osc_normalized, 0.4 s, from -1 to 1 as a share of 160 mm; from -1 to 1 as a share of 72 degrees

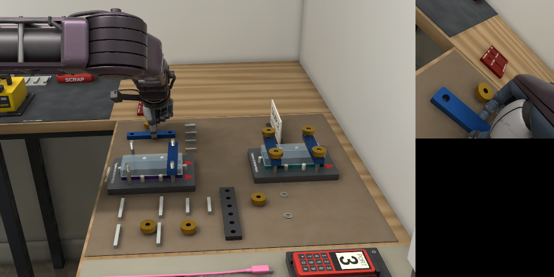R 490 -3 14, 0 0 -100, 37 93 0, 7, tips 13 24 104, 13 52 105, 5 37 60, -8 34 54, -18 33 49. Base. Camera 190 -968 537, 36 80 -48, 91 -42 -2

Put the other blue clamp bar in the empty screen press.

[-0.011, -0.021, 0.133, 0.000, 0.002, 0.032, 1.00, 0.001, 0.006, -0.001, 0.000, 0.000, 0.000, 0.001, 0.003, -0.019, 0.000, 0.000, -0.009, 0.006, 0.000, -0.014, 0.000, 0.000, 0.000]
